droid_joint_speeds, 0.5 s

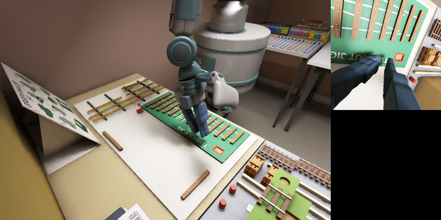R joints -27 51 116 72 23 -51, 431 302 738, -7 37 -93, -14 92 38, 13. Torso joints 172. Base. Camera 744 575 1126, -43 -67 -60, -83 56 -2

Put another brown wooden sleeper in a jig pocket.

[-0.12, 0.20, -0.58, -0.55, 0.12, 0.74, 0.86, 0.000, 0.000, 0.000, 0.000]
